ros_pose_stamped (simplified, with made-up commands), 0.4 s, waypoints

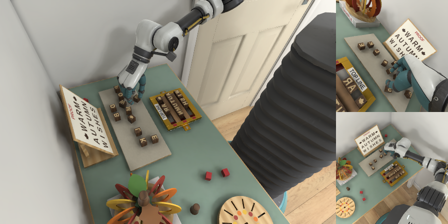R 401 -475 65, -1 6 -100, 100 7 -1, 14, tips 15 26 124, 15 68 125, 6 43 74, -10 40 66, -21 40 59. Base. Camera 707 -90 597, -50 -38 -78, -68 73 8
pose: {position: {x: 0.4008, y: -0.4747, z: 0.0649}, orientation: {x: -0.681, y: -0.732, z: -0.018, w: 0.024}}
gripper: {position: 0.0143}
thumb: {thumb_x: 0.0153, thumb_y: 0.0264, thumb_z: 0.1242}
index: {index_x: 0.0153, index_y: 0.0680, index_z: 0.1251}
middle: {middle_x: 0.0059, middle_y: 0.0435, middle_z: 0.0742}
ring: {ring_x: -0.0099, ring_y: 0.0399, ring_z: 0.0656}
little: {little_x: -0.0214, little_y: 0.0395, little_z: 0.0589}
base: {forward: 0.0000, left: 0.0000, turn_left: 0.000}

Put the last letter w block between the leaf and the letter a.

pose: {position: {x: 0.4325, y: -0.5167, z: 0.0622}, orientation: {x: -0.600, y: -0.800, z: 0.000, w: 0.001}}
gripper: {position: 0.0139}
thumb: {thumb_x: 0.0150, thumb_y: 0.0260, thumb_z: 0.1242}
index: {index_x: 0.0147, index_y: 0.0670, index_z: 0.1249}
middle: {middle_x: 0.0057, middle_y: 0.0438, middle_z: 0.0746}
ring: {ring_x: -0.0099, ring_y: 0.0404, ring_z: 0.0657}
little: {little_x: -0.0213, little_y: 0.0395, little_z: 0.0598}
base: {forward: 0.0000, left: 0.0001, turn_left: 0.000}
